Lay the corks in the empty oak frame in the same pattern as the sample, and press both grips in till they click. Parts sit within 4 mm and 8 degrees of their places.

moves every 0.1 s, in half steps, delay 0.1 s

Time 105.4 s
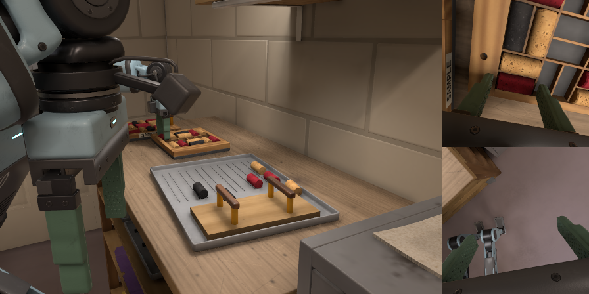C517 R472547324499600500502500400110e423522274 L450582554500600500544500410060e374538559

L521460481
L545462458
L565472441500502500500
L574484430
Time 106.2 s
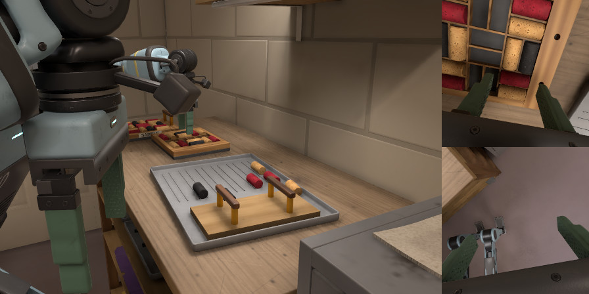C517 R472546324499600500502500400110e423521274 L475574530499600500542500409060e404530559

L577500427500504497500
L577500427
L580500427500504500500
L578502428
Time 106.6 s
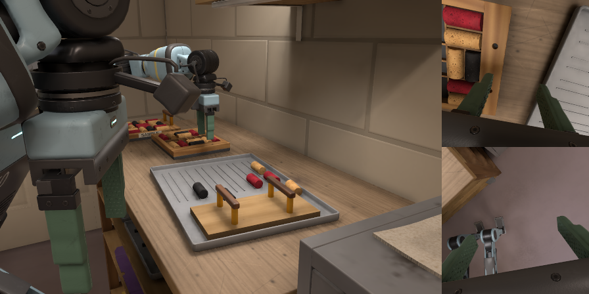C517 R472547324499600500502500400110e423521274 L492574515500600500540500408060e425525551

L577502427500502500500
L578500425498504499500e585486443
L578500428e580486437
L578502428501502498500e573490432
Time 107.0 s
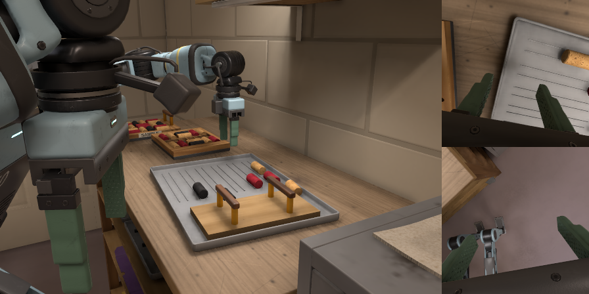C517 R472546324499600500502500400110e423521274 L509574499500600499538500407060e443522539

L569506434501502498500
L561506443
L545508458
L530512472
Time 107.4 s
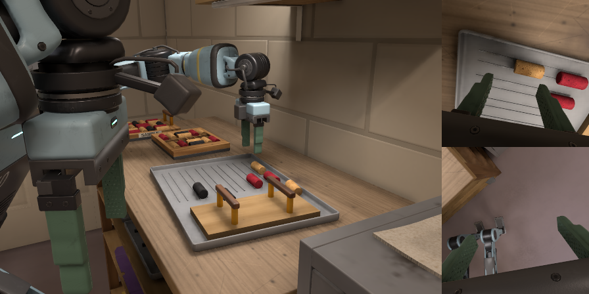C517 R472547324499600500502500400110e423521274 L521575487500600500537500407060e454522528

L519510484500502500500
hold
hold
hold
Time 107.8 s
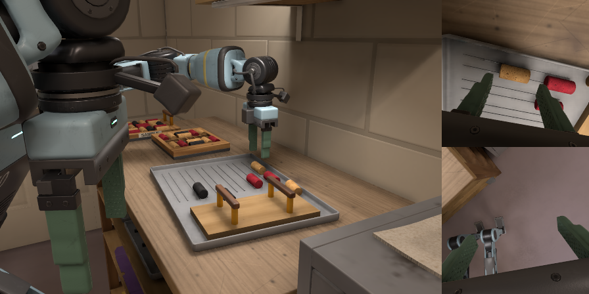C517 R472547324499600500502500400110e423521274 L524576484499600500536500407060e458523522

hold
L500520500
L498538499500502500500
L498544499
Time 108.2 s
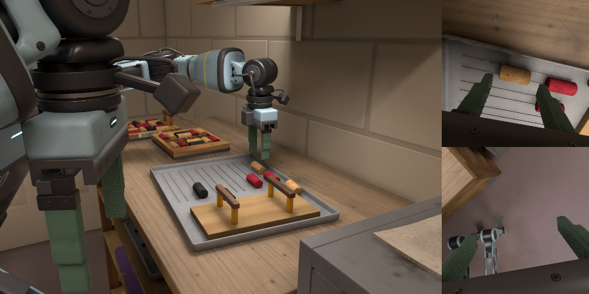C517 R472547324499600500502500400110e423521274 L524579484500600500536500407060e458524523

L500532500
L499520502
L500506500
hold
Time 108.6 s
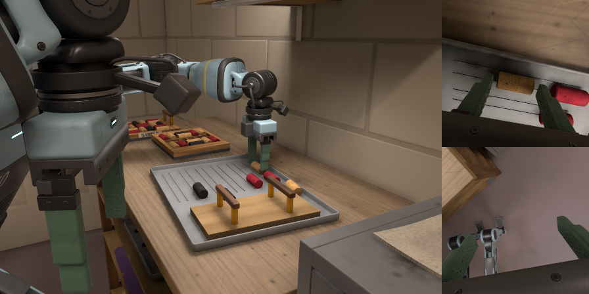C517 R472547324499600500502500400110e423521274 L524585484500600500535500406060e458527523

hold
L500500500500502500484
hold
hold
hold
